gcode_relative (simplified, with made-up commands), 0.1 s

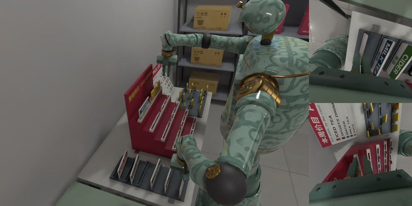R 510 -136 298, 5 0 -100, -99 -11 -5, 16. L 247 338 60, 0 0 -100, 100 8 0, 5. Base. Camera 138 835 824, 35 -74 -58, -91 -40 -3

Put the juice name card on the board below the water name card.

T1 G91 G1 X-6.4 Y-16.8 Z-18.0 A0.1 B0.3 C0.3 S16.1
T2 G91 G1 X0.1 Y0.0 Z3.3 A0.0 B0.0 C0.0 S0.1
